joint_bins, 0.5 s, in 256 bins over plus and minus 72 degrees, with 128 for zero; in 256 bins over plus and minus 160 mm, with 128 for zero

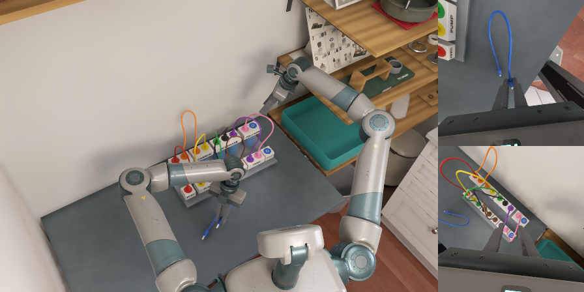R joints 118 35 -112 69 120 -72 -20, 774 -243 349, 24 29 -93, 76 -65 0, 40. L joints 93 16 -95 111 102 -95 50, 449 38 135, -19 19 -96, -71 -70 0, 13. Torso joints 687. Base. Camera -275 319 1559, 59 -21 -78, -29 -96 3

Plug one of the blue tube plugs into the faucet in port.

128 128 128 128 128 128 128 80 136 137 149 144 116 142 112 0 128 128 128 128
